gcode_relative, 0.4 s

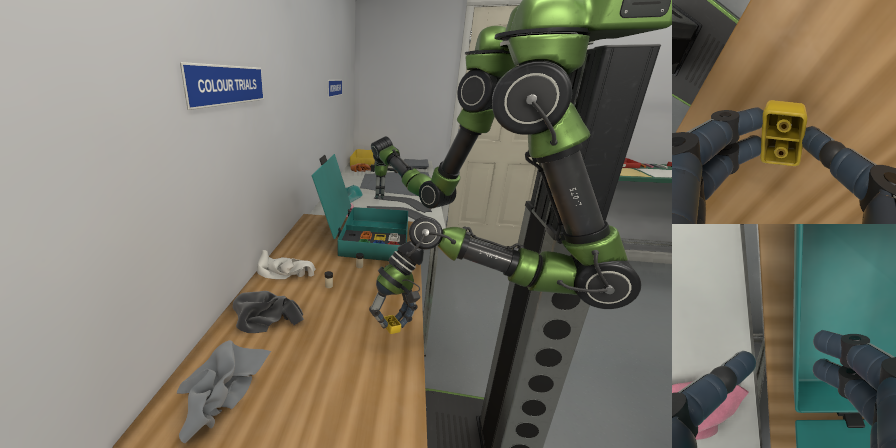R 411 -619 1003, 0 0 -100, -10 100 0, 42, tips 0 -30 145, 12 30 147, -12 29 147. L 293 231 945, 0 1 -100, 85 53 1, 25, tips 0 20 145, 12 -21 147, -12 -22 147. Base. Camera 276 944 1494, 20 -90 -38, -98 -21 0

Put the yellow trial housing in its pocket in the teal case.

T1 G91 G1 X0.2 Y0.6 Z0.3 A0.0 B0.0 C0.0 S42.3
T2 G91 G1 X13.5 Y-86.6 Z17.9 A0.0 B0.2 C-5.4 S9.9
